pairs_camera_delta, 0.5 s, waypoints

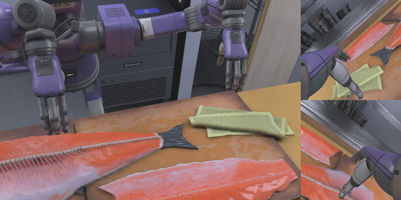R -213 25 701, -4 75 66, 29 64 -71, 96, tips 15 -12 123, 21 106 124, 4 106 125, -13 107 122. L 228 -79 907, -4 75 66, -11 -66 74, 96, tips 15 12 123, 21 -106 124, 4 -106 125, -13 -107 122. Camera 725, 4 -75 -66

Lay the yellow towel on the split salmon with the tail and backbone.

R: position x=+0 y=+0 z=+0 | L: position x=+13 y=+109 z=+61 rotation rx=-0.5 ry=+6.1 rz=+5.3
